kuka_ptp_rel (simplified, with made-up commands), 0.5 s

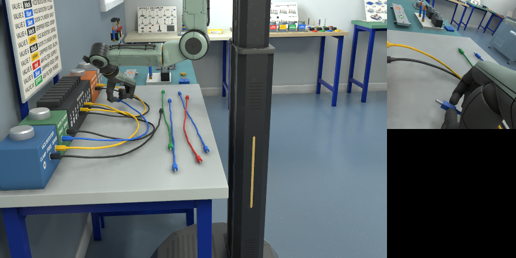R joints 8 -6 96 -38 -101 128, 380 -188 880, 18 -19 -96, -70 -71 0, 1, tips 23 40 128, 25 68 130, 8 53 84, -13 48 75. Torso joints 829. Base. Camera 132 1444 1357, -3 -94 -35, -100 4 -1

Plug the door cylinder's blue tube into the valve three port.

PTP_REL {A1 -0.09, A2 -0.24, A3 1.84, A4 -0.10, A5 -1.20, A6 -0.90}
GRIP(0.0)
SET_thumb({thumb_x -0.6, thumb_y -1.3, thumb_z 1.0})
SET_middle({middle_x 0.0, middle_y 0.1, middle_z -3.0})
SET_ring({ring_x 0.0, ring_y 1.6, ring_z -2.7})
